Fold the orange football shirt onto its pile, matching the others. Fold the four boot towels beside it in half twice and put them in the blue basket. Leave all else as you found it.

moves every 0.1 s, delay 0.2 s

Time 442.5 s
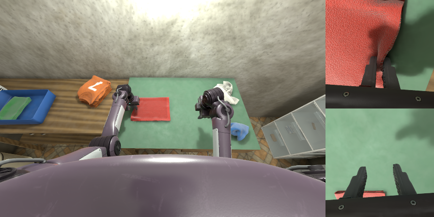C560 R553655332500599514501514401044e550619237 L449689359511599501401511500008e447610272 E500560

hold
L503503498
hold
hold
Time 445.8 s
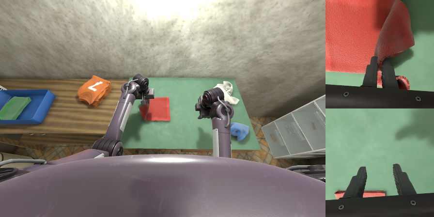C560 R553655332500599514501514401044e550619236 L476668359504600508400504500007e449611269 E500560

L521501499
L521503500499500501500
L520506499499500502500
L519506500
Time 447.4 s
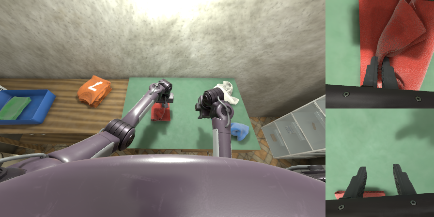C560 R552655331500599514501514401044e549619236 L502683360500600502400500500006e461600283 E500560

hold
hold
hold
hold
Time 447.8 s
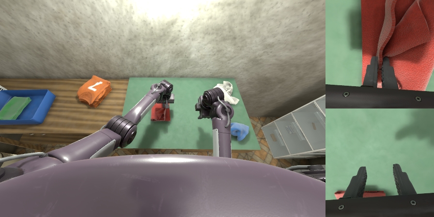C560 R552655331500599514501514401044e549619236 L503683360500600501400500499006e462599284 E500560

hold
L498499498
hold
L498498498
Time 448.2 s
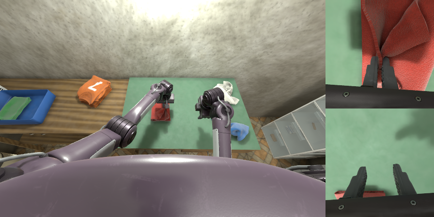C560 R552655331500599514501514401044e549619236 L503683360500600501400500499006e462599284 E500560

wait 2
L499499499
hold
L501499499501500500511e500495506
L504499498501500499500
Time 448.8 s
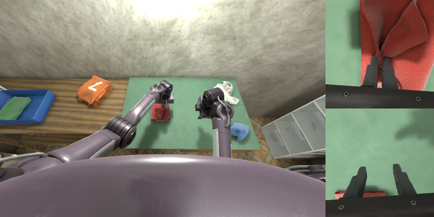C560 R552655331500599514501514401044e549619236 L503683360500600501400500499006e462599284 E500560

L505498498500500498521
L507498498
L507498499500500498518e504492508
L507498499e502491507
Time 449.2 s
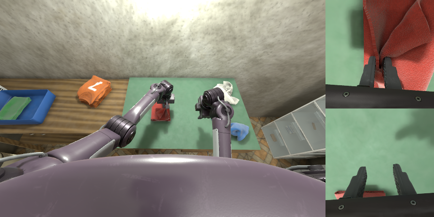C560 R553655331500599514501514401044e549619236 L505683360502600502400502500027e462598285 E500560

L504498499500500499500e503492507
Le501492507
Le500492508
L501498498500500499511
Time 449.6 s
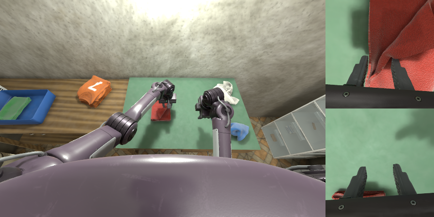C560 R552655331500599514501514401044e549619236 L507683360503600502400503499038e463596287 E500560

L504498498500500498500
L506498498500500498511
L506498498501500498500
L505498498
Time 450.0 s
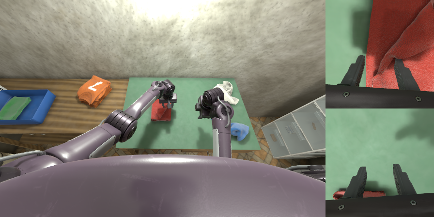C560 R553655331500599514501514401044e549619236 L509683360505600502400505499060e463594288 E500560

hold
hold
hold
hold
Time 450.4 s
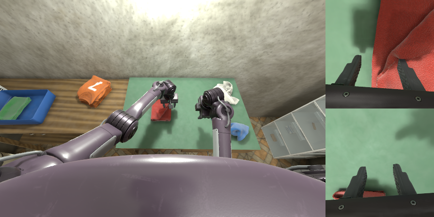C560 R552655331500599514501514401044e549619236 L511683360506600502400506500060e463595288 E500560

hold
hold
hold
hold
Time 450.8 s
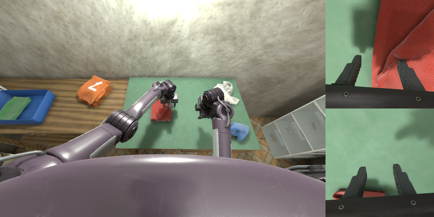C560 R552655331500599514501514401044e549619236 L511683360506600502400506500060e463595288 E500560

L498493499500500499500e498497504
L497486500
L495484501500500499500
L493486499499500498500
L490490499
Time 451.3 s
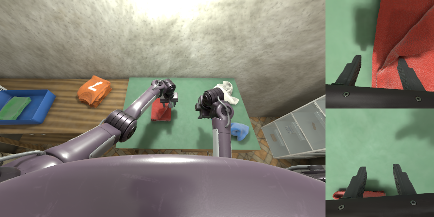C560 R552655331500599514501514401044e549619236 L510679360507600502400507500060e461596287 E500560

L488495500500500498492
L483498499
L479498499500500498500
L476498498
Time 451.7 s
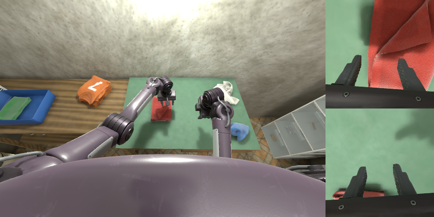C560 R552655331500599514501514401044e549619236 L506676361510599502401510500060e458599285 E500560

L474498497500500499500
L475499497500500498500
L476499498500500498500
L478500498500500498500
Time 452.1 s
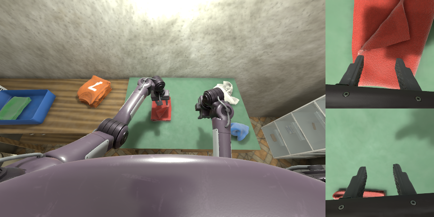C560 R553655331500599514501514401044e549619236 L494675360513599502401513500052e452603282 E500560

L482501499499500498500
L485505499
L487508499499501498500
L489510498
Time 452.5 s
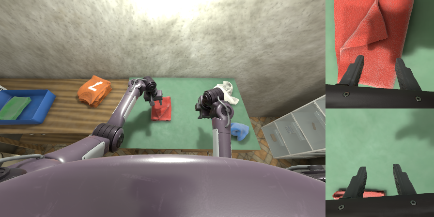C560 R553655331500599514501514401044e550619236 L486677360515599501401515499052e449604281 E500560

L491508499500500499500
L494504499
hold
hold
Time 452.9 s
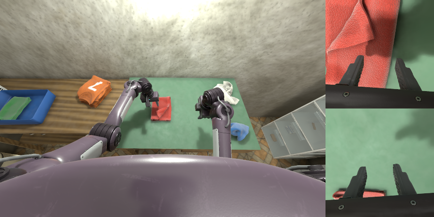C560 R553655331500599514501514401044e550619236 L482680360517599500401517500052e447604281 E500560

hold
hold
L501500499
hold
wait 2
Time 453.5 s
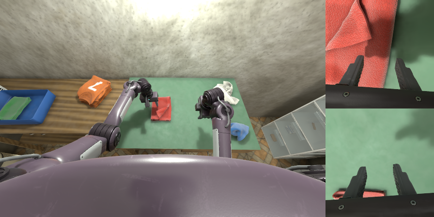C560 R553655331500599514501514401044e550619236 L483680360517599500401517500052e447604281 E500560

L500503499
L500506499
L500507499
L501507499
